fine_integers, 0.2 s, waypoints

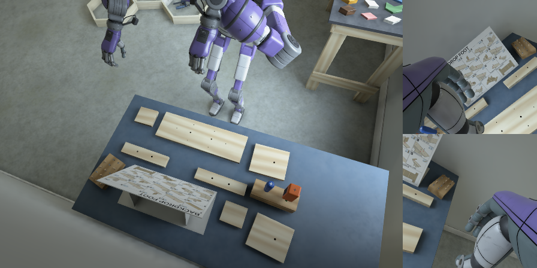R 506 -297 309, 3 -1 -100, 100 -9 3, 40, tips 15 20 124, 21 75 125, 4 74 125, -12 75 122. L 479 109 459, 0 0 -100, -100 0 0, 40, tips 15 -19 124, 21 -75 125, 4 -74 125, -12 -75 122. Base. Camera 989 447 1194, -33 -25 -91, -47 88 -8
50563,-29747,30890,22911,21023,259,3953,1519,1980,12404,2097,7464,12518,407,7401,12508,-1241,7454,12175,47862,10890,45895,22205,-22203,51,3986,1487,-1944,12440,2093,-7462,12517,413,-7398,12505,-1236,-7456,12166,0,0,0

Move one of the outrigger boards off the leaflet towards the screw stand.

50063,-29972,30289,23476,20799,1,3985,1524,1970,12404,2096,7508,12528,407,7399,12512,-1244,7463,12173,47863,10916,45913,22206,-22204,48,3986,1506,-1960,12424,2091,-7510,12526,413,-7391,12509,-1241,-7470,12164,0,1,0
